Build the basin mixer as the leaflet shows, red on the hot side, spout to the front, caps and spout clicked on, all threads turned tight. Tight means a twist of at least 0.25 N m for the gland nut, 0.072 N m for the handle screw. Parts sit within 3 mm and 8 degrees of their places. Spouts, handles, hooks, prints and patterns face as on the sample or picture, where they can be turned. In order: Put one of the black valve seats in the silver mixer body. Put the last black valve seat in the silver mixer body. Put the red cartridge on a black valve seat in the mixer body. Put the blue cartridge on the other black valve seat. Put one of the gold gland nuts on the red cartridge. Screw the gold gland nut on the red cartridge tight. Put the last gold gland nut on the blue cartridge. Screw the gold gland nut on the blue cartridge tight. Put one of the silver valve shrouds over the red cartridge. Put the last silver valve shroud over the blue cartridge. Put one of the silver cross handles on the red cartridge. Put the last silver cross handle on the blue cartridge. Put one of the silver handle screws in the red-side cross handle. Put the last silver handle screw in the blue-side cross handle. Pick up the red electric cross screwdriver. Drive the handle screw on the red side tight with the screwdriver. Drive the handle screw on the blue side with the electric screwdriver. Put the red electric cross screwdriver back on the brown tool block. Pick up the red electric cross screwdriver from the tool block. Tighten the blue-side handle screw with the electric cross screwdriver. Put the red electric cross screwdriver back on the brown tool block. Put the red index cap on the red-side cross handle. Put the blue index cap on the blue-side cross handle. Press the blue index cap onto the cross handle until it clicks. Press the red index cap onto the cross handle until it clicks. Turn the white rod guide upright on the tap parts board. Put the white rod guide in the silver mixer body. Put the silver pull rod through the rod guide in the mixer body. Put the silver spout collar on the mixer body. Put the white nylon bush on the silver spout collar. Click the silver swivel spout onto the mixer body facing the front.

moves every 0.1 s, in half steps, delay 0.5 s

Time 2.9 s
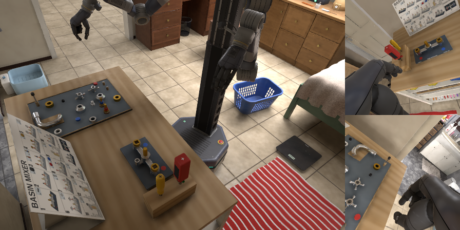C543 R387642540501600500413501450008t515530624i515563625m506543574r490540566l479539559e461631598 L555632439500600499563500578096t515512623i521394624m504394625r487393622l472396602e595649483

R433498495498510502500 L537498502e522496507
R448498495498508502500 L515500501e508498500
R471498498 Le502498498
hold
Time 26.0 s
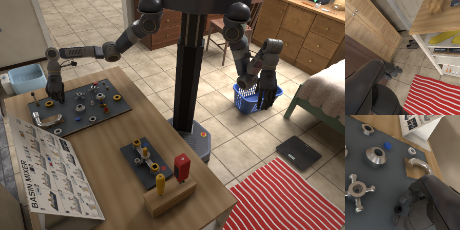C543 R359708492500600500510500400013t515527625i515567625m506543574r490540566l478539560e421667551 L607670457500600500515500599096t515512623i521394624m504394625r487393622l472396602e613686517

Rt500503499i501494498
Rt500507497i501490496m500500498r500500498l501501499
Rt501512496i502487495m500500497r500500497l501501497
Rt502513496m500500497
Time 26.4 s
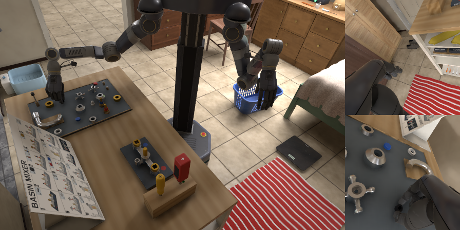C543 R359708492500600500510500400003t515534625i515562626m506543574r490540566l478539560e421667551 L607670457500600500515500599096t515512623i521394624m504394625r487393622l472396602e614686517

Rm500500497r500500497l501500497
Ri502488496m500500497r500500497
Rm500500497l500500498
Rm500500497r500500497l500500498
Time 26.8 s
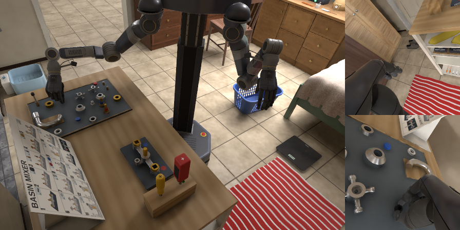C543 R359708492500600500510500400002t515535625i516560626m506544573r490540565l479539559e421667551 L607670457500600500515500599096t515512623i521394624m504394625r487393622l472396602e613686517

R501500504
R503486503m500500497r500501497l500501498
R506470501
R520454487m500500497r500501498l500501498
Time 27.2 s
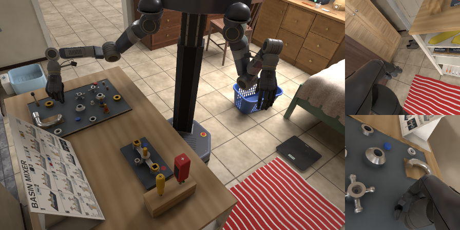C543 R359708492500600500510500400001t515536625i516560626m506544569r490540561l479540555e421667551 L607670457500600500515500599096t515512623i521394624m504394625r487393622l472396602e614686517

R539450475
R562462457
R580476445m500501498r499501499l500501499e524528497
R589484439e525530494
R591486439e526528488
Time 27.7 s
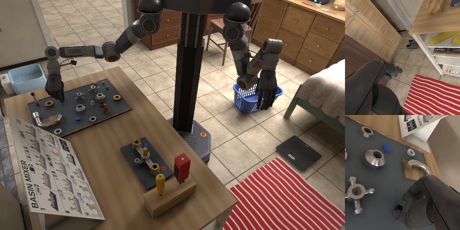C543 R360704491500600500510500400001t515536625i516560626m506544566r490541558l478541553e421667551 L606670457500600500515500599096t515512623i521394624m504394625r487393622l472396602e614686517

R590486437r500502499e525524482
R590486437e522520479
R591488439e519518477
R591488439e517514474
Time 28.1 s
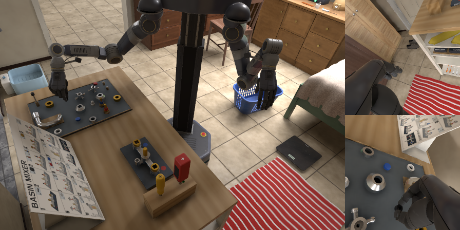C543 R374697481500600500510500400001t515536625i516560626m507545563r490541557l478542551e426672550 L607670457500600500515500599096t515512623i521394624m504394625r487393622l472396602e614686517

R590488437e512510471
R590486437e509506467
R588486437500502498500e507502466
R589488439e504500462
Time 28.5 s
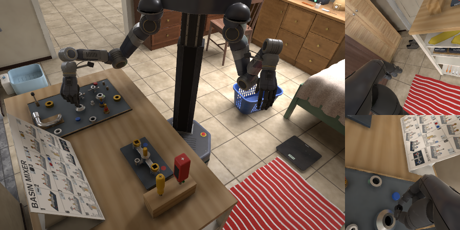C543 R394694467500600500510500400002t515536625i516560626m507545563r490543556l478542551e430677546 L607670457500600500515500599096t515512623i521394624m504394625r487393622l472396602e614686517

R589488439e501498457
R588486437498500500500e499492451
R590486437
R591488439
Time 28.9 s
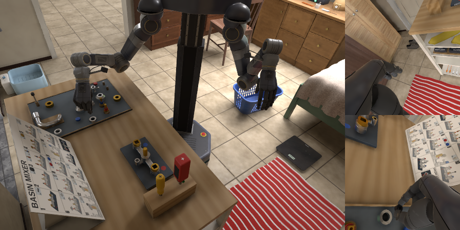C543 R413691453500600500509500400002t515536625i516560626m507545563r490543556l478542551e432678539 L607670457500600500515500599096t515512623i521394624m504394625r487393622l472396602e614686517

R589488439
R588488437
R589490439
R585494442e514474435
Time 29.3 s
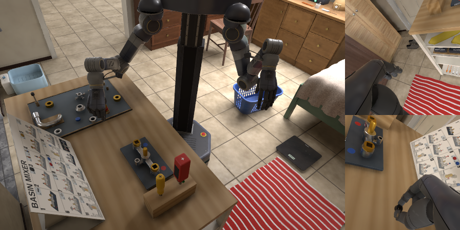C543 R430689440501600500509500400002t515536625i516560626m507545563r490543556l478542551e432678532 L607670457500600500515500599096t515512623i521394624m504394625r487393622l472396602e614686517

R573504449498502500500
R559516460
R536526478
R516530490500500500500
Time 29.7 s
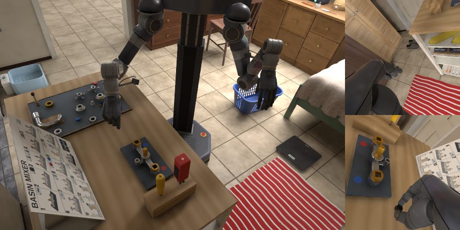C543 R452687424500600500509500400002t515536625i516560626m507545563r490543556l478542551e435673514 L607670457500600500515500599096t515512623i521394624m504394625r487393622l472396602e614686517

R504520499
hold
hold
hold
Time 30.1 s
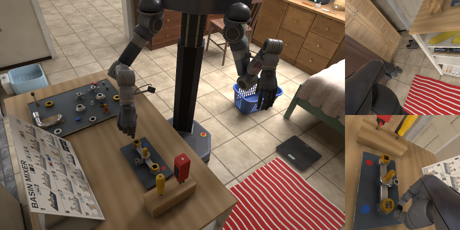C543 R466688414500600500508500400002t515536625i516560626m507545563r490543556l478542551e438670506 L607670457500600500515500599096t515512623i521394624m504394625r487393622l472396602e614686517

hold
hold
R498500502
R497500503
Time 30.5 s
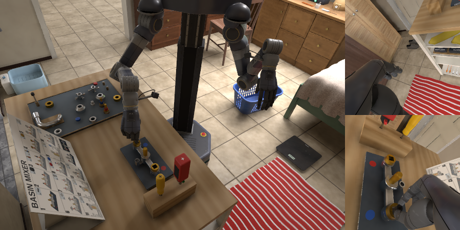C543 R468692413500600500508500400002t515536625i516560626m507545563r490543556l478542551e439671506 L607670457500600500515500599096t515512623i521394624m504394625r487393622l472396602e614686517

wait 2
R500498502
hold
R500502502
R503508503t503512496i502489496
R501510504
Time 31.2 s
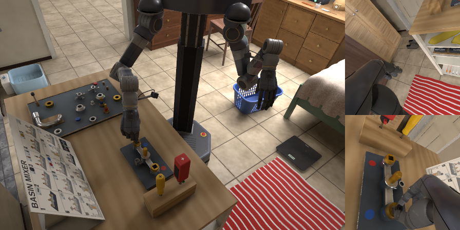C543 R468692413500600500508500400002t515536625i516560626m507545563r490543556l478542551e439671506 L607670457500600500515500599096t515512623i521394624m504394625r487393622l472396602e614686517

R500508502t502509497i501491497
Rt500503499i500497499
R500502502t499499500i500501500
Rt499498500i500502500
Rt499497500i499503500
Rt499496500i499505500
